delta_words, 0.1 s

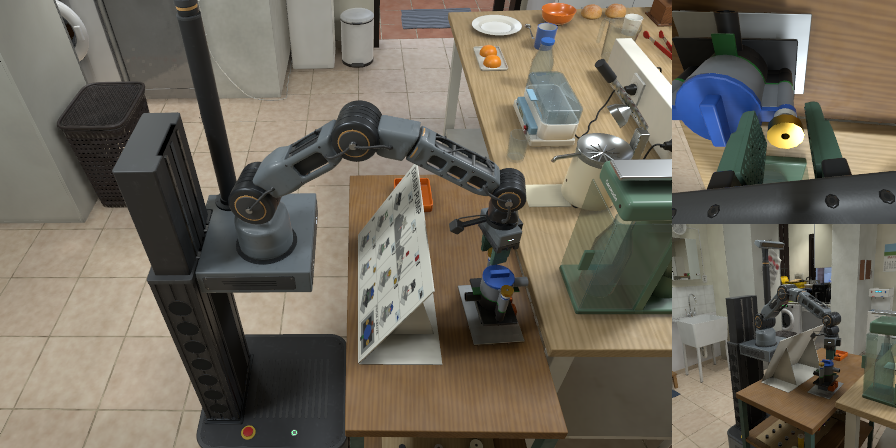R 333 919 860, 1 100 0, -25 0 97, 35. Base. Camera 1964, -3 69 73, 100 4 0

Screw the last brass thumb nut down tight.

R right 0 ccw 19
